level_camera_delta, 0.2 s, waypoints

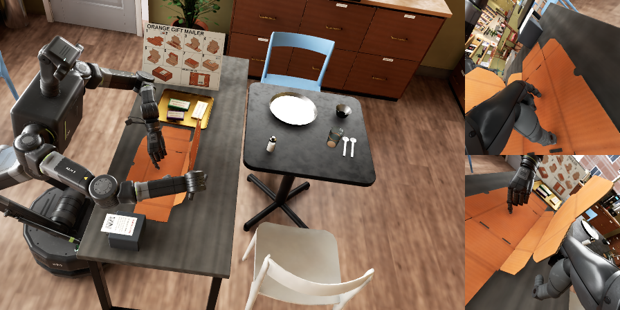R 1 1296 956, 0 100 0, 5 0 100, 29, tips 16 17 107, 16 78 107, 6 44 75, -10 41 66, -21 39 60. L -160 1370 1171, 27 96 1, -7 1 100, 60, tips 12 6 123, 13 -95 125, 6 -44 73, -10 -40 65, -22 -39 59. Base. Camera 1385, 10 74 67, 99 -13 0

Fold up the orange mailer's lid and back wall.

R506546514499505500499t500501500i500500500m500500500r500500499l500500500 L501514502501500501496t503496501i502500500m500500500r500500500l500500500 B500500500
